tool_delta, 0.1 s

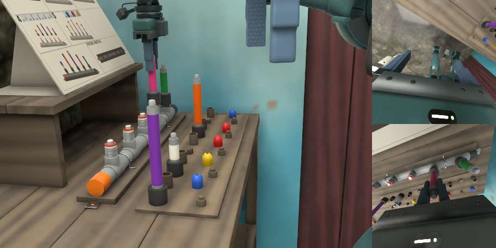R -96 168 1080, 0 100 0, 29 0 96, 19. L 77 43 407, 0 100 0, -2 0 100, 110. Base. Camera 365, -1 29 96, 100 4 0

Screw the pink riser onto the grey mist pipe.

R500500503500500500481 B500500500
